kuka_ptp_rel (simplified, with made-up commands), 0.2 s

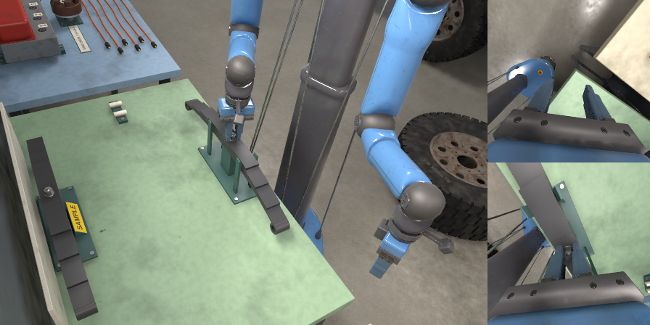R joints -33 -25 132 0 -106 164, 242 -110 996, 0 0 -100, 76 -64 0, 19. L joints 36 -3 112 0 -109 -126, 350 411 992, 0 1 -100, 100 0 0, 58. Torso joints 845. Base. Camera 977 365 1775, -61 -35 -71, -59 80 10

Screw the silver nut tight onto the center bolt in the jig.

R: PTP_REL {A1 -0.27, A2 -0.21, A3 0.15, A4 -0.01, A5 0.08, A6 0.29}
R: GRIP(29.6)
L: PTP_REL {A1 0.07, A2 -0.06, A3 0.09, A4 0.02, A5 -0.01, A6 -0.06}
